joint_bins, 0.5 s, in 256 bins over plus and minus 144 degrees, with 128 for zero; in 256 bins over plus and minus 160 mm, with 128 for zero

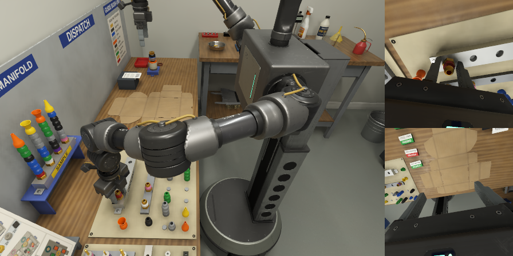R joints 141 20 -136 80 -78 50 136, 556 -288 395, 0 0 -100, 0 -100 0, 110. L joints 94 29 -113 72 -70 10 -73, 612 301 45, 0 0 -100, -46 -89 0, 36. Torso joints 753. Base. Camera 379 734 726, -4 -76 -65, -100 4 2

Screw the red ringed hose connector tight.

127 129 129 129 129 127 129 255 127 128 129 127 128 127 184 82 136 128 128 128
